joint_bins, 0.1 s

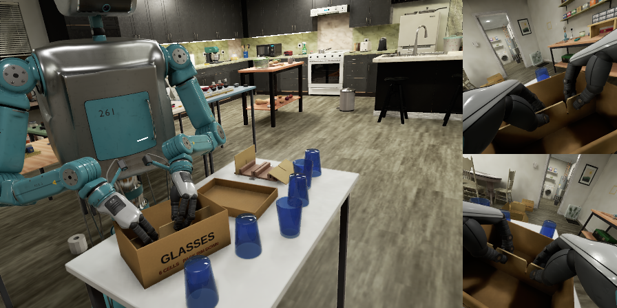R joints 17 24 -32 114 19 -64 50, 462 -87 72, 0 44 -90, 100 0 0, 6, tips 15 36 125, 21 58 125, 4 57 125. L joints 23 16 -51 109 -4 -63 69, 459 -11 71, 13 -44 -89, -99 -6 -12, 0, tips 16 -40 124, 21 -53 126, 4 -53 125. Torso joints 285. Base. Camera 1121 -294 498, -77 55 -33, 60 79 -8

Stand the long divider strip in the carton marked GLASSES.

128 128 128 128 128 128 128 17 128 128 128 128 128 128 128 128 128 128 128 128 128 128 128 128 0 127 131 129 128 126 129 128 126 129 128 128 128 128
